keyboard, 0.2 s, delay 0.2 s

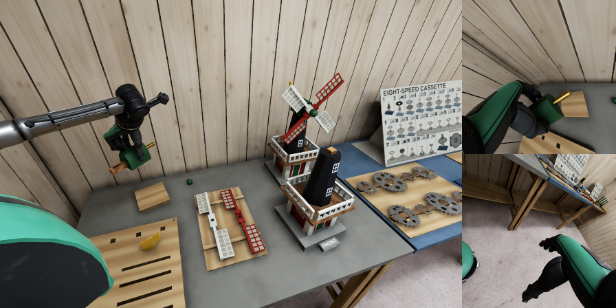R 446 677 -208, 0 100 1, 48 -1 88, 96, tips 15 -12 123, 21 106 124, 4 106 125, -13 107 122, -28 104 102. L -308 365 524, 0 100 0, 84 0 -54, 45, tips 15 -15 125, 24 -76 125, 6 -76 125, -10 -43 56, -22 -42 51. Base. Head 29 34. Camera 1468, 0 57 82, 100 1 0

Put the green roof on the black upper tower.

L> d36 r9 s3 e8 x15
